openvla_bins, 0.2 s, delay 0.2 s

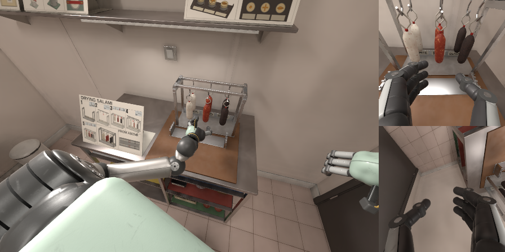R 451 133 413, 27 31 91, -84 -39 38, 45, tips 0 -32 145, 23 31 146, 0 31 147, -23 31 146. L 62 3 760, 31 -35 88, 94 24 -24, 55, tips 0 37 145, 23 -36 147, 0 -36 147, -23 -36 147. Base. Camera 1588, 0 -69 -72

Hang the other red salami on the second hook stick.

done
